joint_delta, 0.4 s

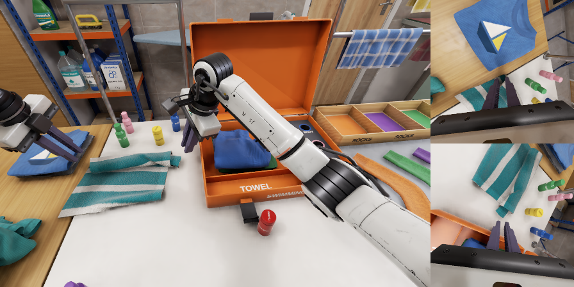R joints 63 0 -43 72 -135 97 -67, 583 37 875, 23 28 -93, 87 38 33, 12. L joints 54 44 -28 80 61 -101 -90, 579 355 873, 24 -17 -96, 93 -26 28, 17. Torso joints 291. Base. Head -5 42. Camera 153 -7 1267, 74 -7 -67, -9 -100 0

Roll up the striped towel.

R534475453431504507648500 L522466462476433476614503 T501 B500500500
